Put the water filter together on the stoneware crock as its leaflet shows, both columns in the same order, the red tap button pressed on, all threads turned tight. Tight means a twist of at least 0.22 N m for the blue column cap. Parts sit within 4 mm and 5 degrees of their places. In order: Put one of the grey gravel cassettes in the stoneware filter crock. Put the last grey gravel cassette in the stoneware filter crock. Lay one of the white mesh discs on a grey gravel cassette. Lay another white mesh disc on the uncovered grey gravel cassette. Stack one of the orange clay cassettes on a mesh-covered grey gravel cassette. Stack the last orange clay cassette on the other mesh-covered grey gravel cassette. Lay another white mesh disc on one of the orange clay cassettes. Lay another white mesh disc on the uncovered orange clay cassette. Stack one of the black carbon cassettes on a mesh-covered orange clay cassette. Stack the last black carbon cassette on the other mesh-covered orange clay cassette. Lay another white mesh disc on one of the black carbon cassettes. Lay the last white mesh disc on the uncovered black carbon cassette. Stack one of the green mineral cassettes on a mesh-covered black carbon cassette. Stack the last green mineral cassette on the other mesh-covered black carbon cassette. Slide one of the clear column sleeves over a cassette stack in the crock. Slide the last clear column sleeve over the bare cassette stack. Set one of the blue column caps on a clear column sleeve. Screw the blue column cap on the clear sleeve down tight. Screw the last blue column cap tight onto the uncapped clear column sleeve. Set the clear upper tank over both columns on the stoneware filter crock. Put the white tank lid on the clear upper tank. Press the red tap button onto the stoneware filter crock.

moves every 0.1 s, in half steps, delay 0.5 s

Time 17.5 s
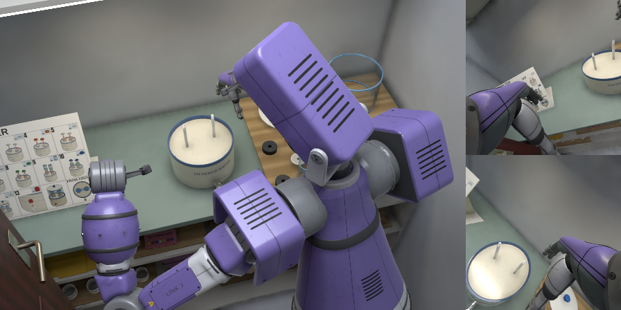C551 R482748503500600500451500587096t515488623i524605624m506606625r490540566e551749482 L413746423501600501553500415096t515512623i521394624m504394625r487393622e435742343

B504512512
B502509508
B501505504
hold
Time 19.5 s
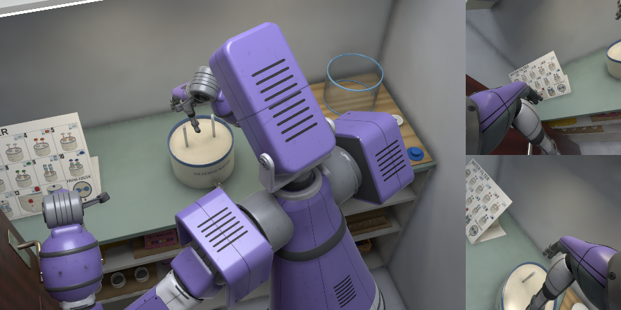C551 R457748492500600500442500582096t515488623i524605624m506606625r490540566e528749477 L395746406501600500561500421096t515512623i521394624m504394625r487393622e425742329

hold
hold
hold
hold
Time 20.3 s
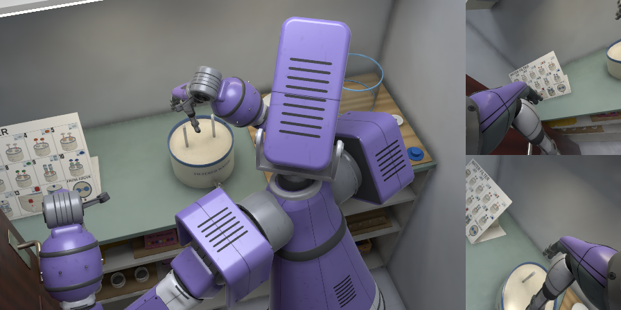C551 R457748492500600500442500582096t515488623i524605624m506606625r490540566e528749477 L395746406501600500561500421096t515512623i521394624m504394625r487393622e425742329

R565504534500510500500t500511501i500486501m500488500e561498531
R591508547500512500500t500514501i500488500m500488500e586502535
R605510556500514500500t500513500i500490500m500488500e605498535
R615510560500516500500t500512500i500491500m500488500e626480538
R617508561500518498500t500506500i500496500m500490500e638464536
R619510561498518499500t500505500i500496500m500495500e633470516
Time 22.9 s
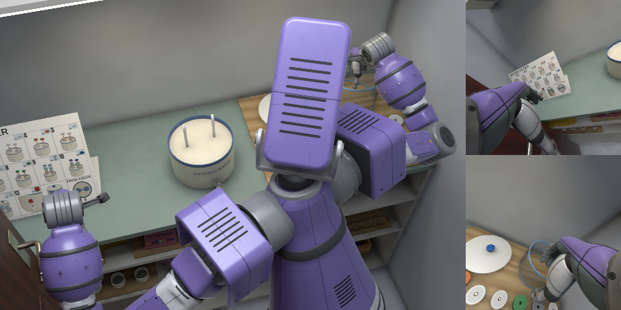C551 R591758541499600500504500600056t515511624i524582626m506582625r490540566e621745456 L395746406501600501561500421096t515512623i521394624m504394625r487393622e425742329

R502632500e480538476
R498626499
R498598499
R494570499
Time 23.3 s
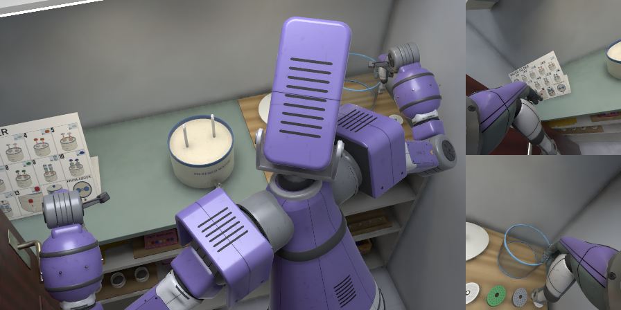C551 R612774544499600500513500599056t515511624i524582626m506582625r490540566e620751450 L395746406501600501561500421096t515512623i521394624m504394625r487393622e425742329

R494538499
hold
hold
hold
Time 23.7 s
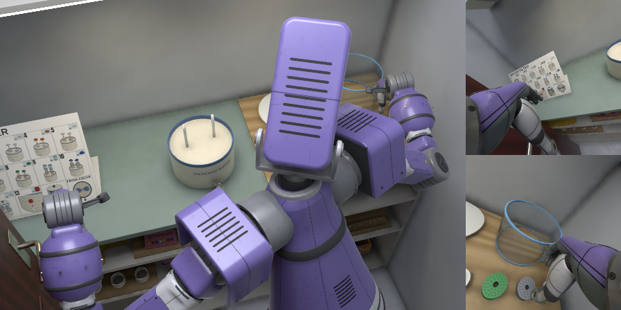C551 R614801545500600500514500599056t515511624i524582626m506582625r490540566e616758446 L395746406501600500561500421096t515512623i521394624m504394625r487393622e425742329

R505512497
R510524498
R510536498
R504538501
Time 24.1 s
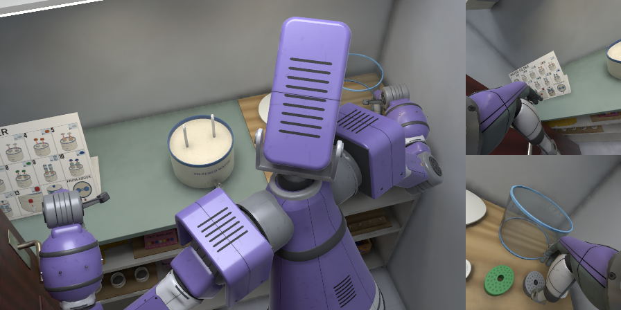C551 R613807545500600500514500599056t515511624i524582626m506582625r490540566e614759446 L395746406501600500561500421096t515512623i521394624m504394625r487393622e425742329

R502534500
R500526500t500504500i500497500m500497500
R500516500t500509500i500492500m500492500
Rt500513500i500488500m500488500
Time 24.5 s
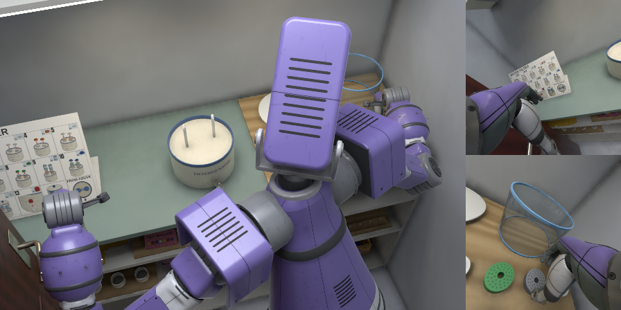C551 R614811544500600500514500599056t515511624i524582626m506582625r490540566e613760446 L395746406501600500561500421096t515512623i521394624m504394625r487393622e425742329

Rt500503500i500499500m500499500
Rt501508499i500498499m500498499r500500498
Rt501515497i499496499m500496498r500500497
Rt501517497i499492499m500493498
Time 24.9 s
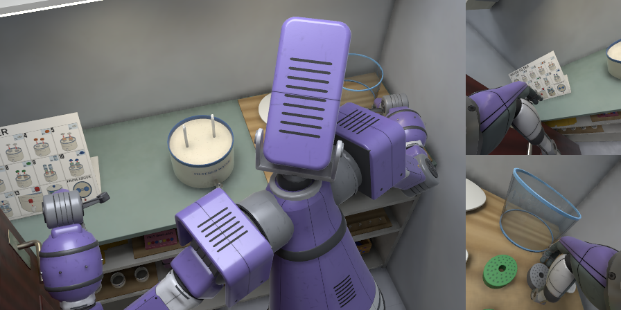C551 R615817544500600500514500599055t515512624i524582626m506582625r490540566e612761446 L395746406501600500561500421096t515512623i521394624m504394625r487393622e425742329

R500498500t501517497i499490499m500490498r500500497
R500484500i499489498r500500497
R500464500
R500432500t501517497r500500497
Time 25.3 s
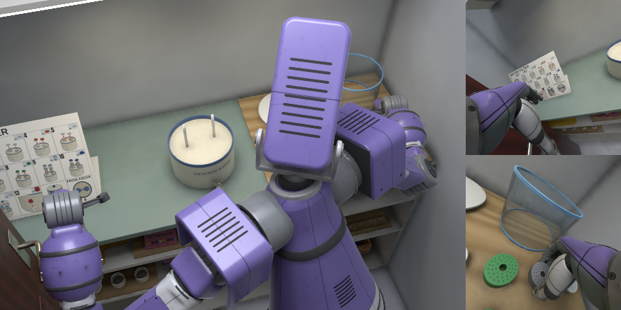C551 R615818544500600500514500599045t515517624i524577625m506577625r490540565e612762446 L395746406501600500561500421096t515512623i521394624m504394625r487393622e425742329

R500404500
R498384500t501518497i499492499r500501497
R493378497500498500500
R474376494500494500500
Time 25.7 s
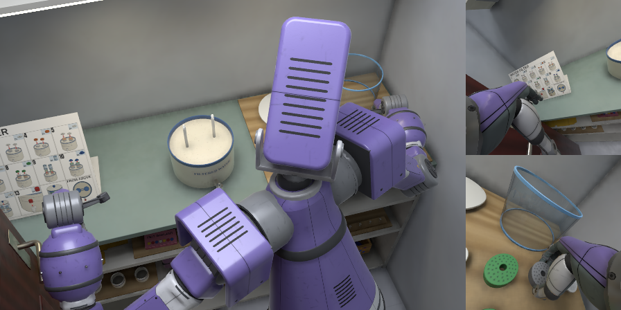C551 R615815544500600500514500599043t515518624i524576625m506576625r490540561e613761446 L395746406501600500561500421096t515512623i521394624m504394625r487393622e425742329

R452386489498488500500r500501498
R424408481498482500500
R401434474498476500500
R388458471498474500500
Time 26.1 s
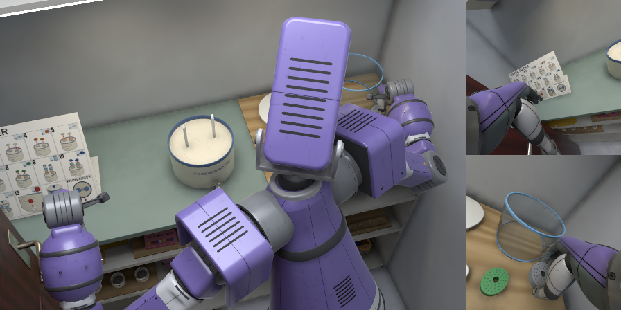C551 R614794544500600501514499599043t515518624i523576625m506576625r490541558e618755446 L395746406501600500561500421096t515512623i521394624m504394625r487393622e425742329

R380474468498472500500
R377482467499472502500
R375484466499470502500
R375484466500470502500e494478536
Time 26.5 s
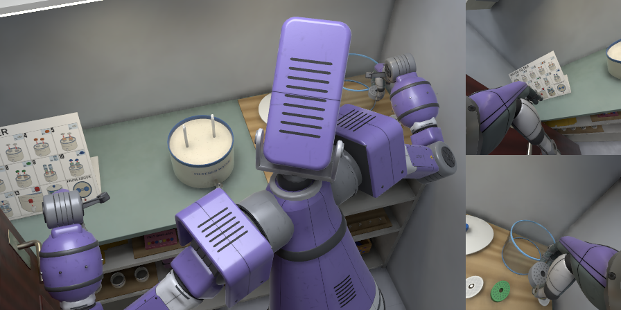C551 R602772541501600501504499600043t515518624i523576625m506576625r490542556e621750450 L395746406501600500561500421096t515512623i521394624m504394625r487393622e425742329

R373484466500470502500
R377484467499470502500
R375482467498470500500
R377484467500472500500e463466568
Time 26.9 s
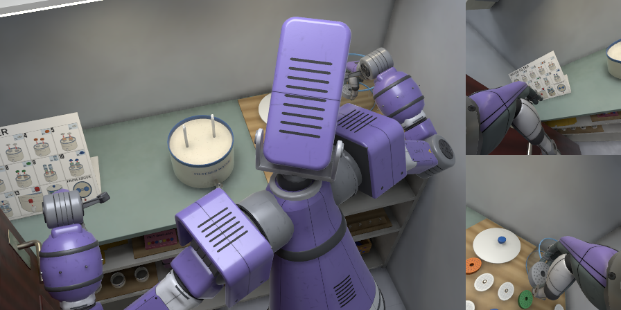C551 R577767534500600500484500599043t515518624i523576625m506576625r490542556e619748455 L395746406501600500561500421096t515512623i521394624m504394625r487393622e425742329

R377484467500472502500e443492565
R377484467499472504500e421520557
R373482468499470502500e402534554
R371482468500470502500
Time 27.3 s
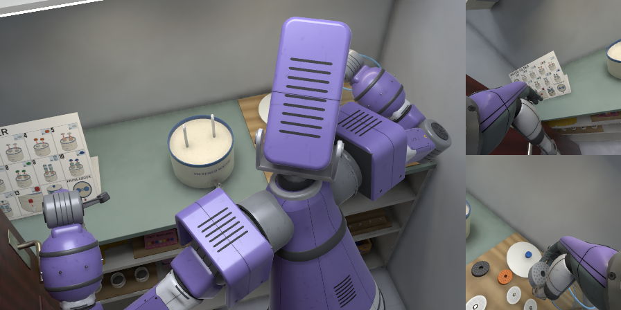C551 R550763527501600500462500593043t515518624i523576625m506576625r490542556e616740467 L395746406501600500561500421096t515512623i521394624m504394625r487393622e425742329

R375482467500470502500
R379482467500470502500
R379482467500472502500
R377484467500472502500
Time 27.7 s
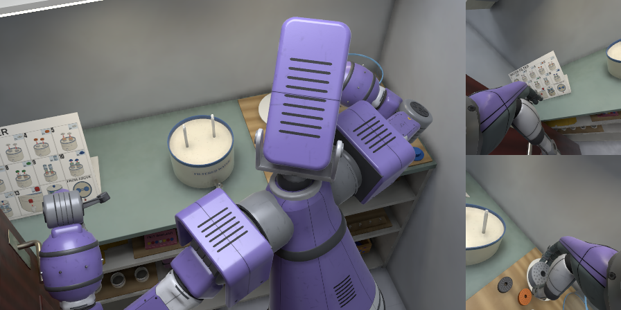C551 R524760519501600500444500583043t515518624i523576625m506576625r490542556e600743480 L395746406500600500561500421096t515512623i521394624m504394625r487393622e425742329

R377484467500472500500
R377490467500470500500
R377498467500470502500
R392516470500472502500
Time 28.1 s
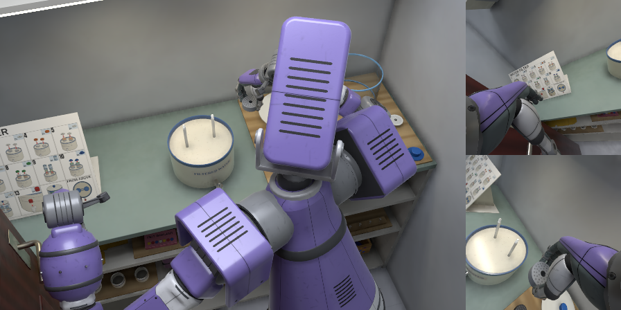C551 R497756512501600500427500568043t515518624i523576625m506576625r490542556e575746487 L395746406501600500561500421096t515512623i521394624m504394625r487393622e425742329

R410530476500474502500
R441534485499480502500
R470530493499488504500
R489520498
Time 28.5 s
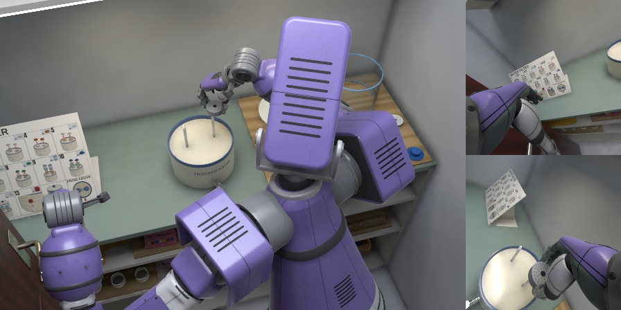C551 R470753505501600500414501551043t515518624i523576625m506576625r490542556e551744489 L395746406501600500561500421096t515512623i521394624m504394625r487393622e425742329

hold
hold
R502500501500500500500
hold
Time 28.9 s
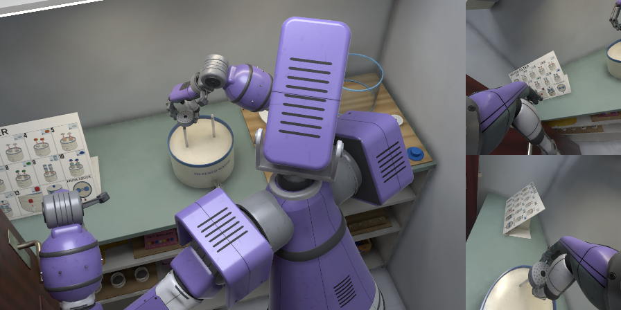C551 R453759500501600500406501535043t515518624i523576625m506576625r490542556e541745486 L395746406501600500561500421096t515512623i521394624m504394625r487393622e425742329

R501506504
R499514504
R501518504
R500522502
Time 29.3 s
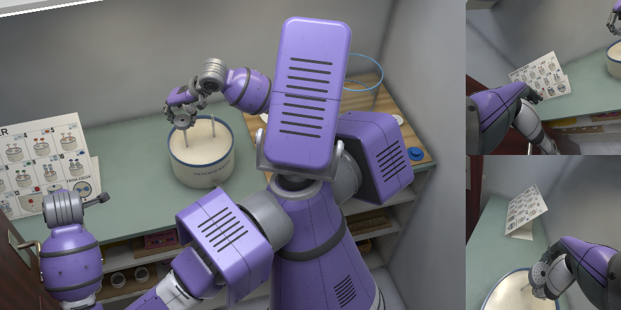C551 R452761500500600500406500534043t515518624i523576625m506576625r490542556e542746486 L395746406501600500561500421096t515512623i521394624m504394625r487393622e425742329

R500538500
R500552500
R500562500
R500564500
R500564500
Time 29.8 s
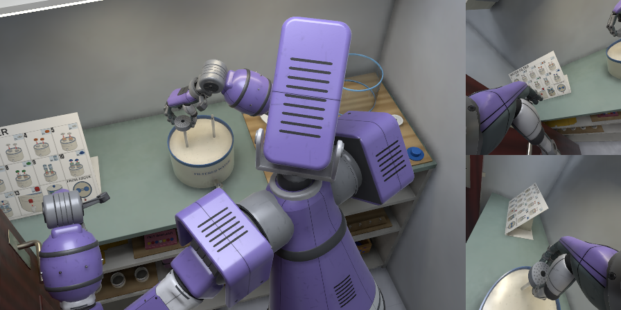C551 R452764501500600500406500534043t515518624i523576625m506576625r490542556e543747485 L395746406501600500561500421096t515512623i521394624m504394625r487393622e425742329

R500562500
R500544498
R500528500t500514497i500494499m500493498r500501500
R500516500t500505500i500498500m500498500
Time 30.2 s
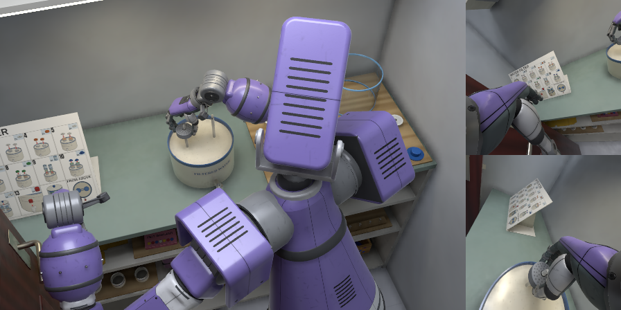C551 R452774501500600500406500534043t515518624i523576625m506576625r490542556e544751483 L395746406501600500561500421096t515512623i521394624m504394625r487393622e425742329

Rt500499500i500501500m500501500r500499500
R502504500500500498500t500499500m500501500r500499500
Rt500499500i500502500m500502500
Rt500498500i500503500m500502500
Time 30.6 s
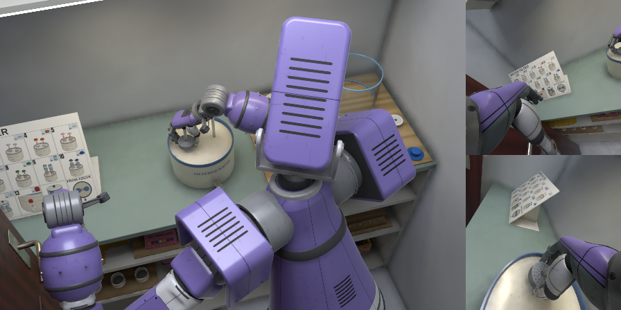C551 R452787501500600500406500534043t515518624i523576625m506576625r490542556e546756480 L395746406501600500561500421096t515512623i521394624m504394625r487393622e425742329

R500502502t500495500i500505500m500505500r500500502
Ri500503500m500504500r500499505
Rt500497500r500499506
R500500502i500501500r500499506
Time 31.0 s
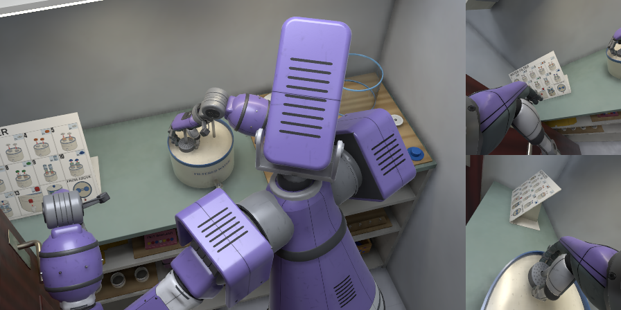C551 R452788501500600500406500534046t515516625i524577626m506577626r490542556e546756479 L395746406501600500561500421096t515512623i521394624m504394625r487393622e425742328

R502486501r500500505
R502464500
R500430500r500500502
R502400501
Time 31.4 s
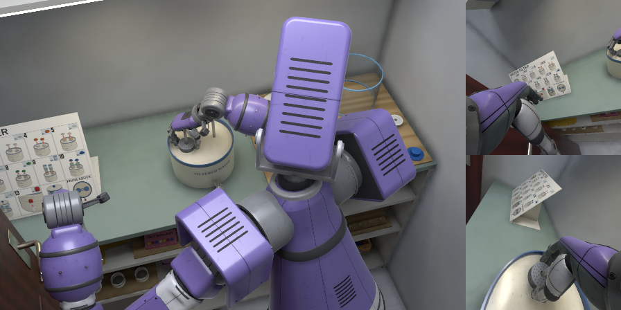C551 R452788501501600500406501534055t515512625i524582626m506582626r490541559e546756479 L395746406501600500561500421096t515512623i521394624m504394625r487393622e425742329

R519386504500506500500
R545392508500512500500
R579424514500520500500e550476527
R607462520500530500500
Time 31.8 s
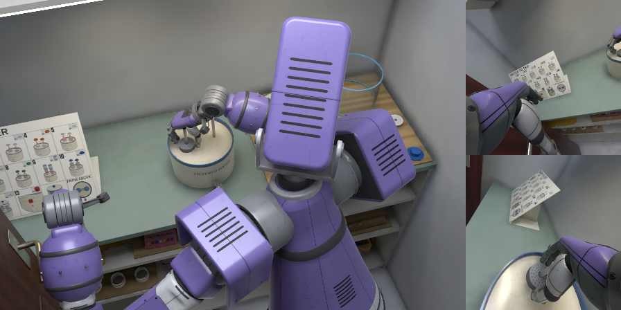C551 R453783501501600500406501534056t515511625i524582626m506582626r490541565e545754481 L395746406501600500561500421096t515512623i521394624m504394625r487393622e425742329

R622498521498534499500
R624518522498534499500
R624528522500534498500
R624530522500534498500
